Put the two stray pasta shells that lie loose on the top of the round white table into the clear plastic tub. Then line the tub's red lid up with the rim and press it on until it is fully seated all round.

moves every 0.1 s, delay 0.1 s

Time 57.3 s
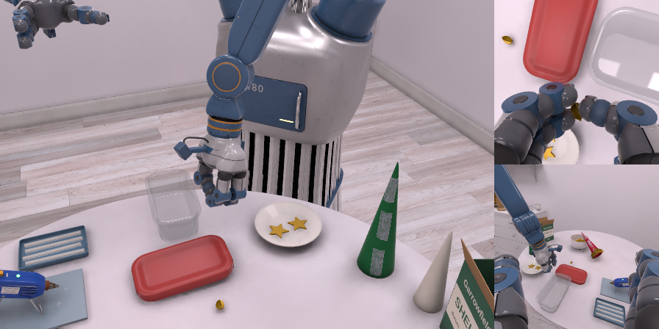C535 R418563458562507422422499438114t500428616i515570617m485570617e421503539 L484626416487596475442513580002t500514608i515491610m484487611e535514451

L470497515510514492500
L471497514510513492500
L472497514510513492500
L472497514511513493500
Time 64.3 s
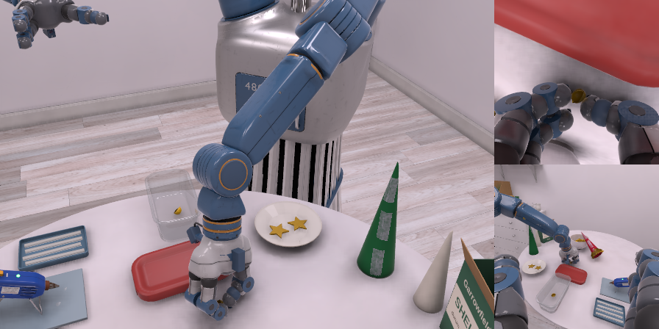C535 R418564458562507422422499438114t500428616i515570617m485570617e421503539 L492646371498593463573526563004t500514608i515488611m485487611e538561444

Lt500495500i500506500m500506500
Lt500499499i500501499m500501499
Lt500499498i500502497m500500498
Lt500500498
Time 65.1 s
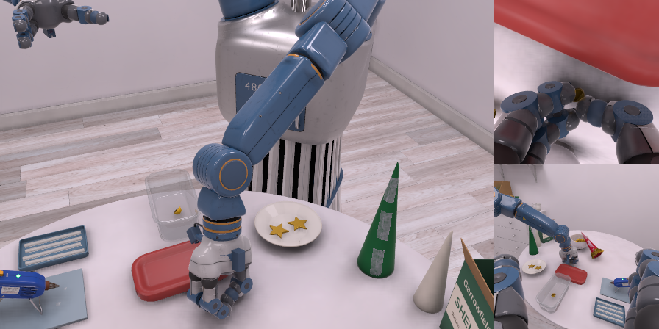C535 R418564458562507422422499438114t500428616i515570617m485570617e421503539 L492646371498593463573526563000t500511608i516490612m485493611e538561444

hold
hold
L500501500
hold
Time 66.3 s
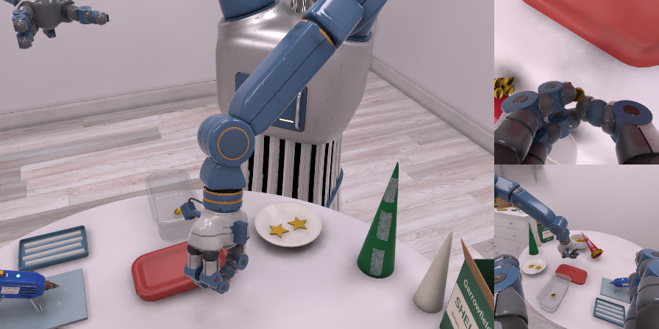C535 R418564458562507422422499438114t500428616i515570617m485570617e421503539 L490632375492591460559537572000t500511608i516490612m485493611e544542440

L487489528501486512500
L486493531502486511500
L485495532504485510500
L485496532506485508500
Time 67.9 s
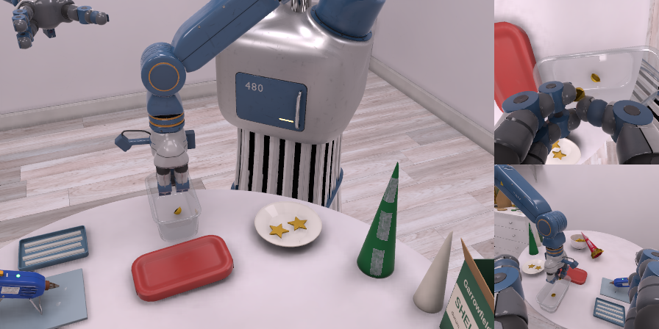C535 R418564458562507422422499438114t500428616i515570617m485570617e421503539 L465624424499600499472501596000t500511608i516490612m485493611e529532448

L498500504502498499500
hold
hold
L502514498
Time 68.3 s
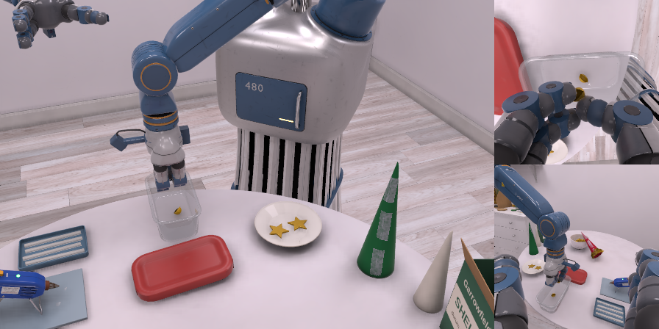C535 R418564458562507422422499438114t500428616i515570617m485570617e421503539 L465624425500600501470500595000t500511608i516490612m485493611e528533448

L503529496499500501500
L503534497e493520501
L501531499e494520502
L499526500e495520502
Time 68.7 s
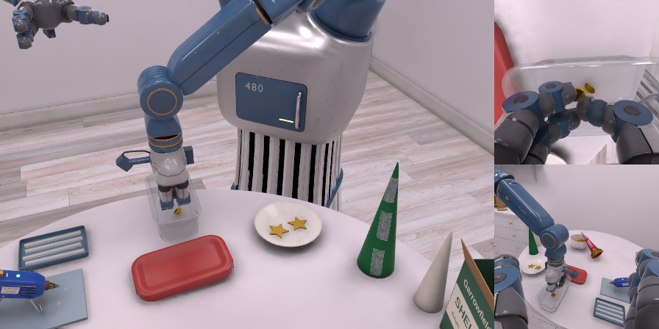C535 R418564458562507422422499438114t500428616i515570617m485570617e421503539 L466638424500600500470500595000t500511608i516490612m485493611e526542448

L500520500t500499500i499503498
L501511500t500499500i500501499
Lt500501500i500499499
Lt500502500i500497499m500499501
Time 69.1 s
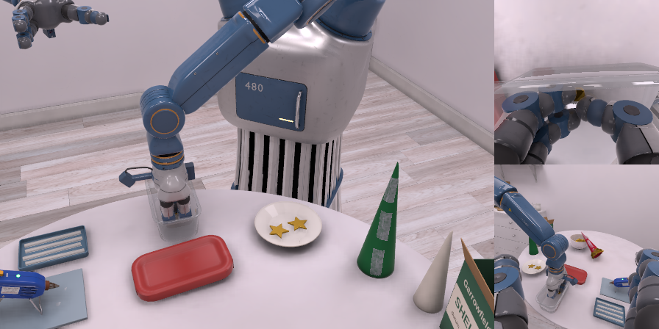C535 R418564458562507422422499438114t500428616i515570617m485570617e420503539 L466644423500600500470500595000t500511608i516490612m485493611e525546449

Lt500503499i500496497m500497500
Lt500503500i500496498m500495499
Lt500508500i499492499m500489500
Lm500488501
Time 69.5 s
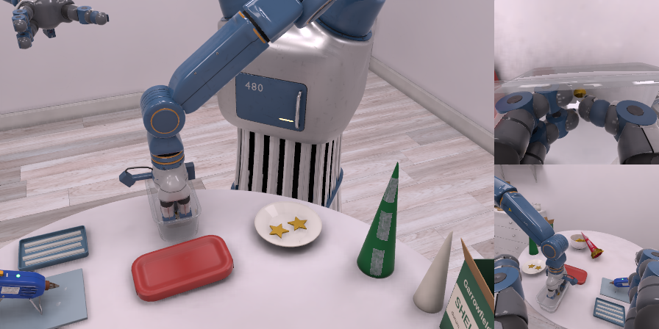C535 R418564458562507422422499438114t500428616i515570617m485570617e420503539 L466643423500600500470500595005t500515608i516486610m485489610e525546449

Lm500492499
Li500498500m500496499
hold
hold
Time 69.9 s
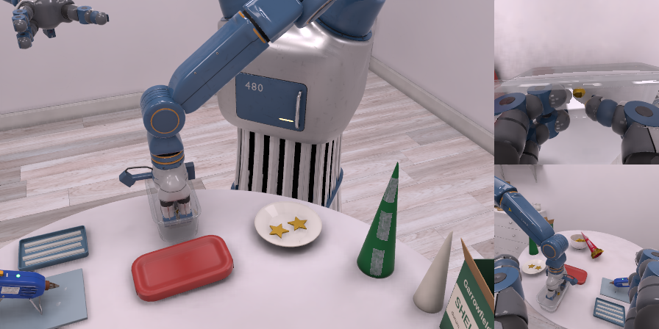C535 R418564458562507422422499438114t500428616i515570617m485570617e420503539 L466643424500600500470500595016t500520608i515482610m485482609e525546449

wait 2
L500483501
L500466500
L501458499499500502500
L502461498497500504500
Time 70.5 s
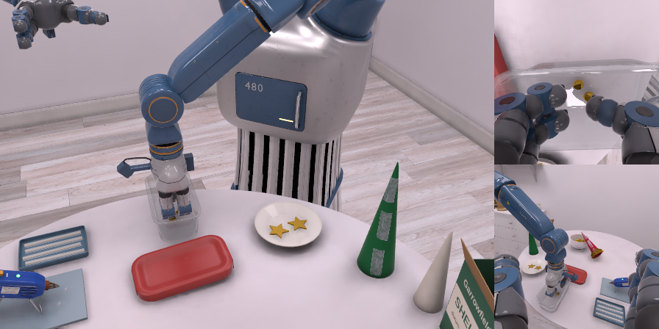C535 R418564458562507422422499438114t500428616i515570617m485570617e420503539 L466634423499600499470500595016t500520608i515482610m485481609e528536447

L502472496494500508500
L502483495492501512500t500503500i500497500m500497500
L503489494490501514500t500508500i500491500m500491500
L504491493490500514500t500513500i500487500m500487500e511471505
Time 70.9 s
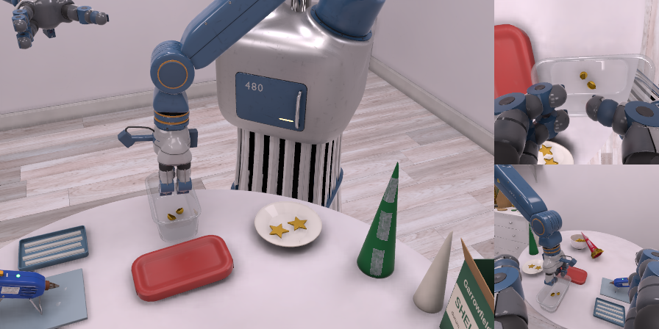C535 R418564458562507422422499438114t500428616i515570617m485570617e420503539 L467623421485598489470506595019t500522608i515480610m485480609e536523446

L505492491490501514500t500517502i500483502m500484502
L504493489489501514500t500519506i500481506m500483505
L504494489491500513500t500519508i500482507m500480508e490479515
L505498494495501510500t500519506i500483505m500479506e496489507
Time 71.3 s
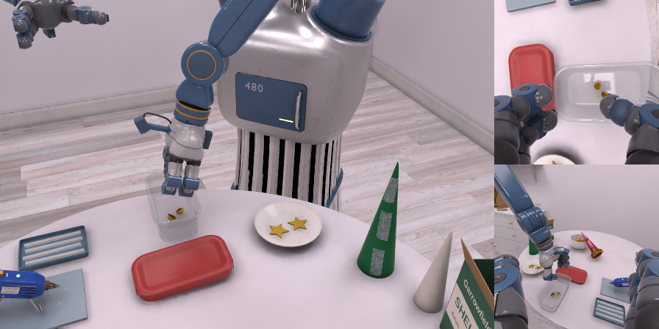C535 R418564458562507422422499438114t500428616i515570617m485570617e421503539 L469620417465590474469515594054t500540612i515463614m485464613e535512452

L506501496496501507500t500517503i500480503m500481503e517504490
L505500491494501509500t500519501i500482501m500481501e541520473
L505498484492501514500m500486500
L506496479492502517500t500508499i500491499
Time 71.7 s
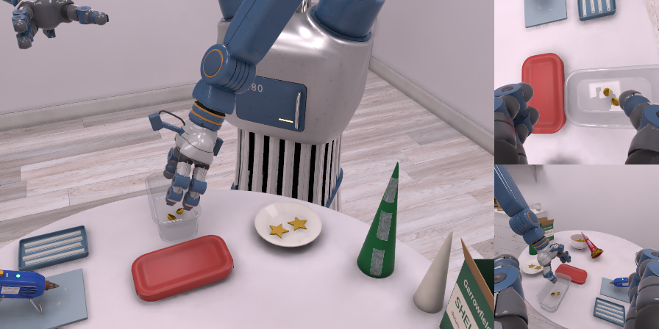C535 R418564458562507422422499438114t500428616i515570617m485570617e421503539 L471620414452582468468518593098t500561617i515442618m485441618e550520443

L509497475492502517500
L511499468495503516500
L514503461500505514500
L515512464504506510500i500499500
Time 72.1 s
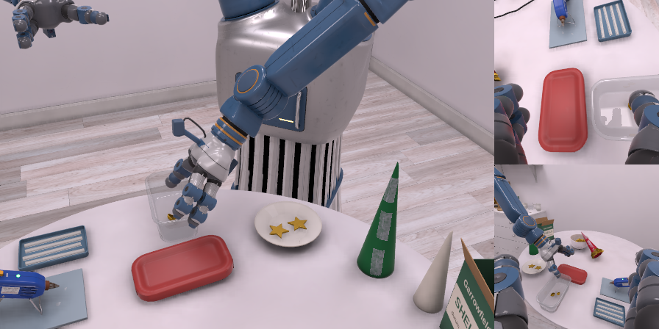C535 R418564458562507422422499438114t500428616i515570617m485570617e421503539 L475620402434565464467518593108t500566616i515436617m485435618e572537436

L510523476505505505500
L504522489504504502500
L502511497
hold
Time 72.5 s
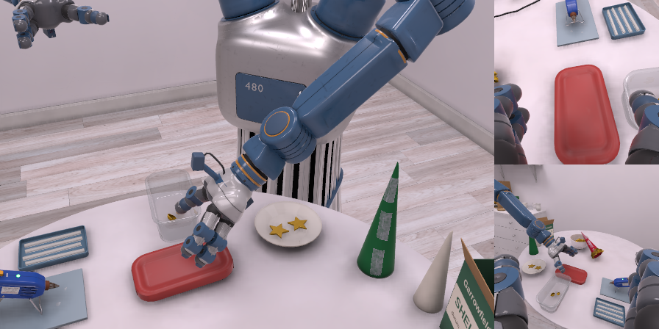C535 R418564458562507422422499438114t500428616i515570617m485570617e421503539 L479628393427563473473509596109t500566616i515435617m485435618e574547436

hold
hold
hold
L494503490
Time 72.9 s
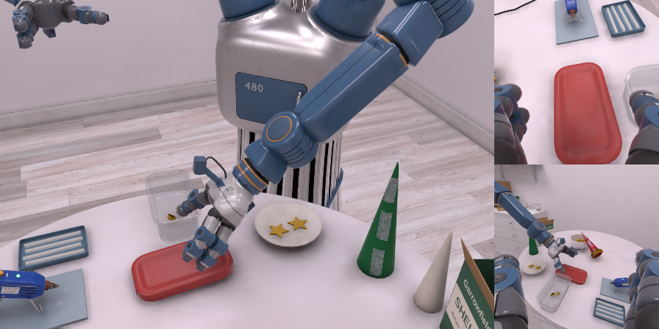C535 R418564458562507422422499438114t500428616i515570617m485570617e421503539 L479628393427563473473510596109t500566616i515435617m485435618e574547436

L489508481
L490515484
L495520492
L499519498
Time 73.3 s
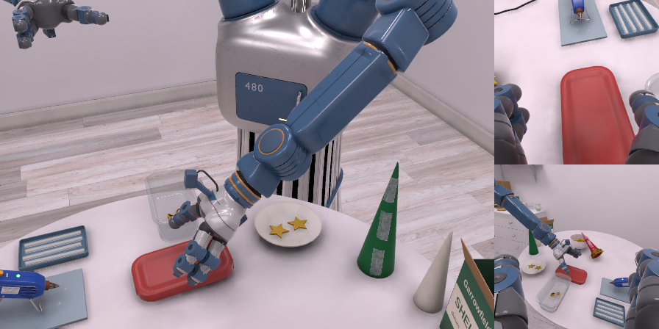C535 R418564458562507422422499438114t500428616i515570617m485570617e421503539 L475633387427563473473509596109t500566616i515435617m485435618e566553436

L500515500
L499509502
L498503504
L498500506
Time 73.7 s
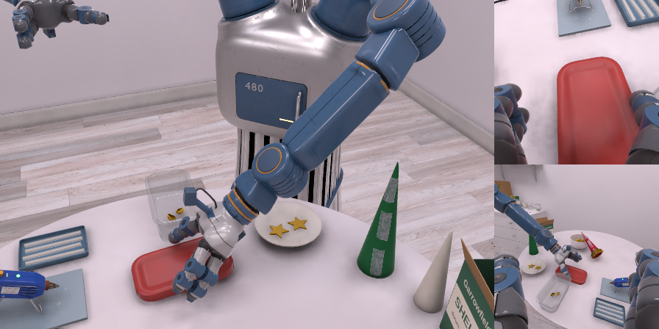C535 R418564458562507422422499438114t500428616i515570617m485570617e421503539 L475638387427563473473510596109t500566616i515435617m485435618e566557436

L499499506
L499499505
L498499505
L498499505
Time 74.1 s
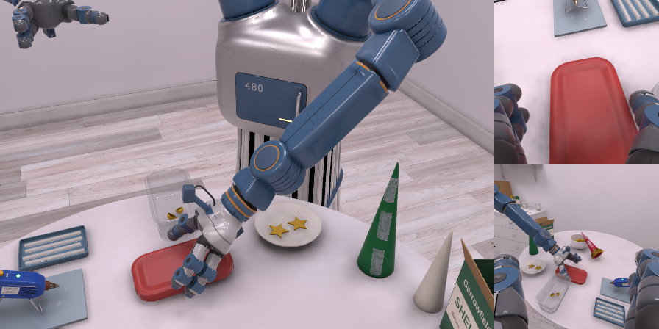C535 R418564458562507422422499438114t500428616i515570617m485570617e421503539 L474638389427563473473510596109t500566616i515435617m485435618e566557436

L499501505
L499506504
L499512503
L500513501
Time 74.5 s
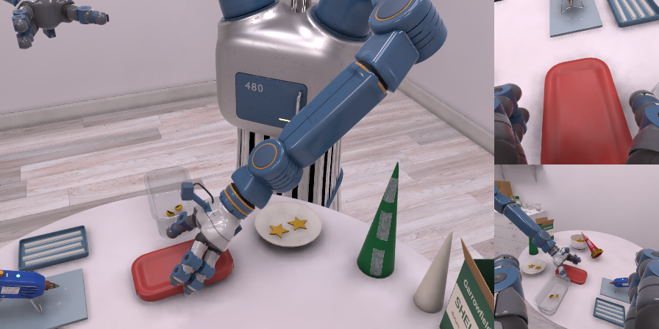C535 R418564458562507422422499438114t500428616i515570617m485570617e421503539 L473640391427563473473510596109t500566616i515435617m485435618e566560437

L501512500
L501506500
L500502501
hold
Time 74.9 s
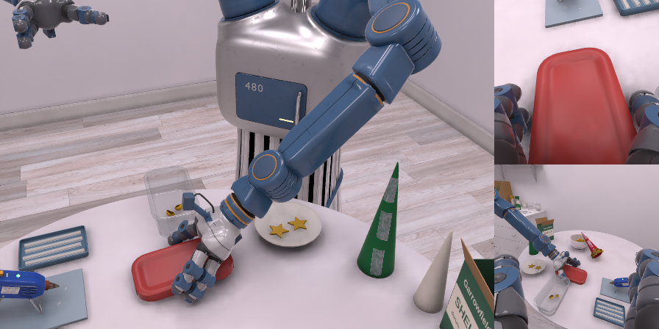C535 R418564458562507422422499438114t500428616i515570617m485570617e421503539 L474644391427563473473510596109t500566616i515435617m485435618e566563437

Lt500497500i500503500m500502500
Lt500491500i500509500m500508500
Lt500488500i500512500m500511500
Lt500488500i500512500m500511500
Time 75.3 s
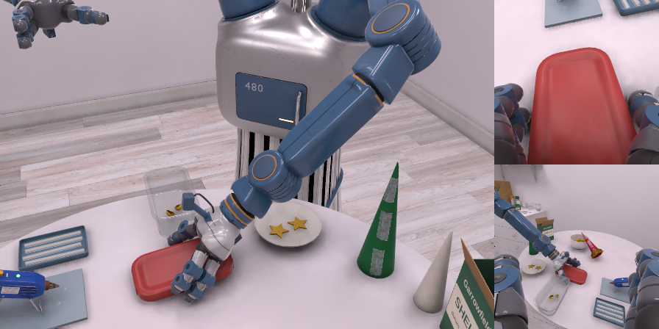C535 R418564458562507422422499438114t500428616i515570617m485570617e421503539 L474644391427563473473510596099t500561616i515440617m485439618e566563437

Lt500498500i499500500m500503500
Lt500495501i500503501m501505501
Lt500487501i500508501m501512502
Lt500480501i500514501m501518502
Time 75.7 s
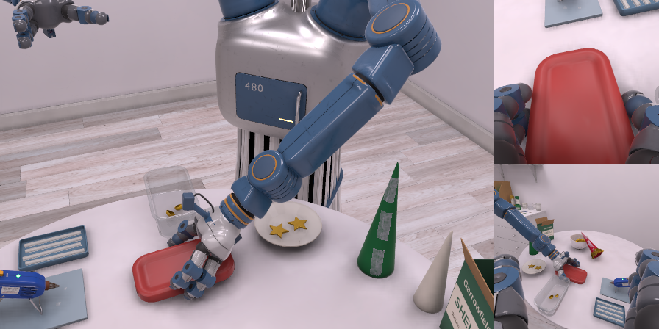C535 R418564458562507422422499438114t500428616i515570617m485570617e421503539 L474644391427563473473510596091t500557616i515446618m484441617e566563437

Lt500482500i500512500
Lt500481498i500512499m501524500
Lt500481497i500509498m502526499
Lm503527499
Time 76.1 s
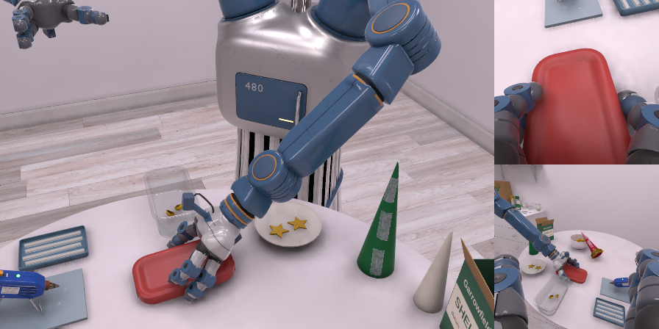C535 R418564458562507422422499438114t500428616i515570617m485570617e421503539 L474644391427563473473510596079t500551617i515460618m483439617e566563437

Lt500483498
L500498500t500486499i500499500m504524501
L500489500t500488499i500497501m504522501
L500480500500499499500t500489500i500496501m504521502
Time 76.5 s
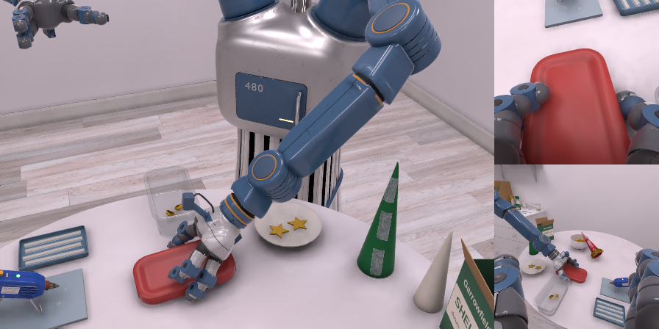C535 R418564458562507422422499438114t500428616i515570617m485570617e421503539 L474644391427563473473510596077t500551616i515463617m483438616e566561437

L500477501502494497500t500490500i500496501
L500478501504489495500
L499478502505486495500t500488499i500499500m502524501
L499480503505484495500t500486499i500502500m502526501
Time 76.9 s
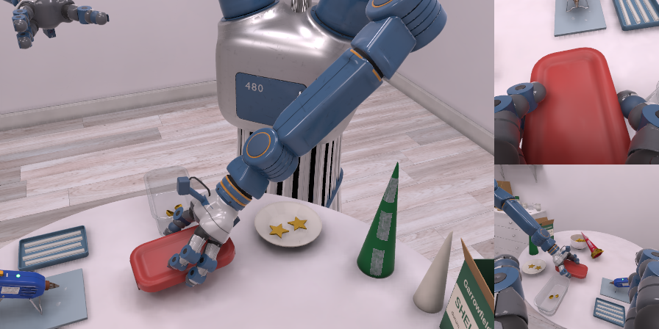C535 R418564458562507422422499438114t500428616i515570617m485570617e421503539 L473634391433567467462508592080t500552616i515460618m485438616e562546436

L499481505504483494500t500485499
L497482508503483495500t500484498i500504499m502527500
L496485512503483496500
L497488515502482496500
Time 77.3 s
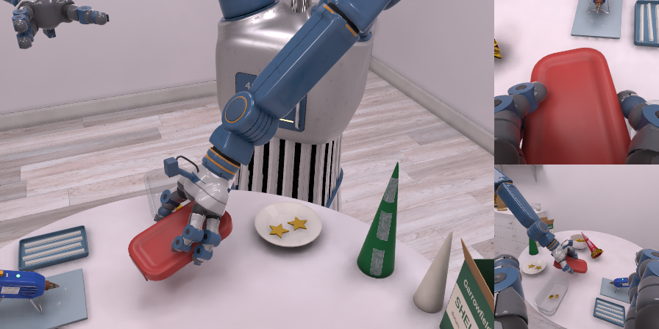C535 R418564458562507422422499438114t500428616i515570617m485570617e421503539 L472626394448574456441506580078t500551616i515462617m484438616e551531439

L496491517501482496500t500486499i500499500m503523501
L495495519501482497500t500487499i500498500m503522501e480493508
L495498519500482497500t500488499i500497500m503521501
L495500519499482498500t500489499i500497500
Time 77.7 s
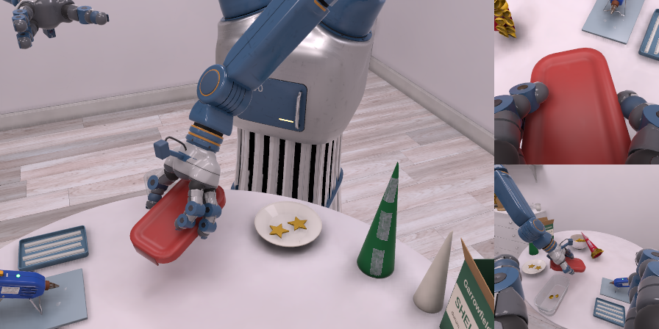C535 R418564458562507422422499438114t500428616i515570617m485570617e421503539 L470623402465577446421507561078t500551616i515462617m484438616e542527443

L494499520498483499500t500489500
L494499520497483499500t500489500m503520501
L495500520496482499500t500490500i500498500
L495500519495482500500t500489500m502521501
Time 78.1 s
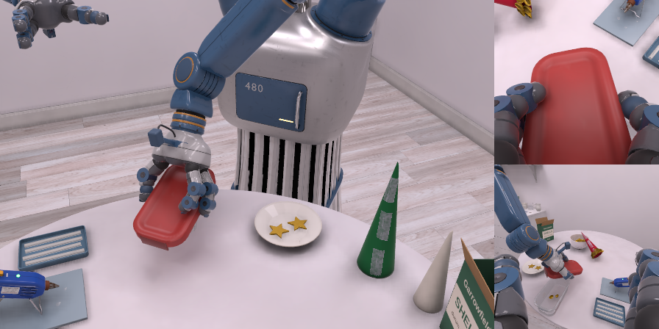C535 R418564458562507422422499438114t500428616i515570617m485570617e421503539 L468623410483575436408511538080t500552616i515460617m485439616e532528447

L495500520494483501500t500488500i500499500m502522501
L495499520494483501500
L495499519493484501500
L495500519492484502500
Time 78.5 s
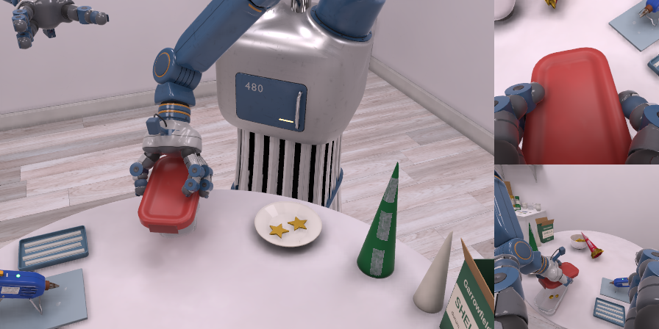C535 R418564458562507422422499438114t500428616i515570617m485570617e421503539 L466623419500569428401512511081t500552616i515459617m485439616e521533453

L495500519492484502500i500501501m502523501
L495500519491485502500
L495500520490485503500
L495500518490487503500t500486500i500501500m502524501
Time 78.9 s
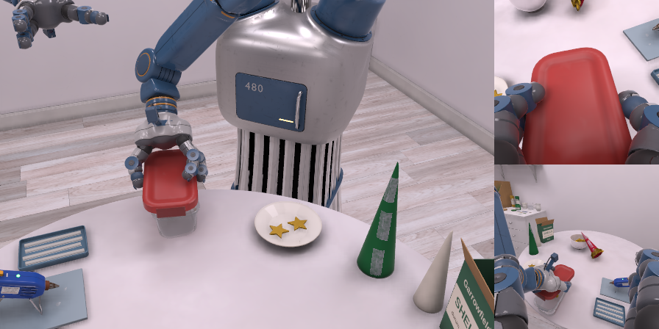C535 R418564458562507422422499438114t500428616i515570617m485570617e421503539 L464623427516559421401508486081t500552616i515459618m485439616e510539461

L497500511493492501500t500486499i500502499
Lt500485499m502525500
hold
L501499500t500486499m502522501
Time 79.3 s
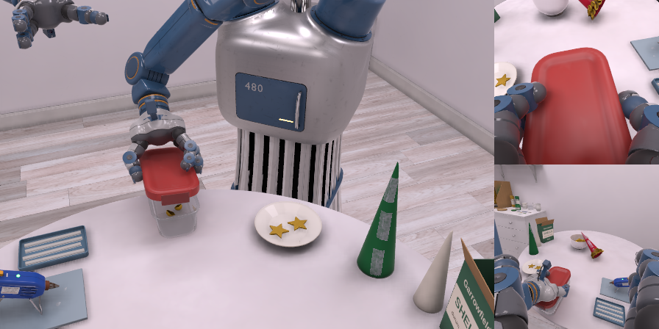C535 R418564458562507422422499438114t500428616i515570617m485570617e421503539 L462623431523553418403505476079t500552616i515461617m485439616e507542465

hold
L500501500t500487499i500499500m502521501
L502507500502500502500t500488499i500498500
L504514500503499503500t500488500
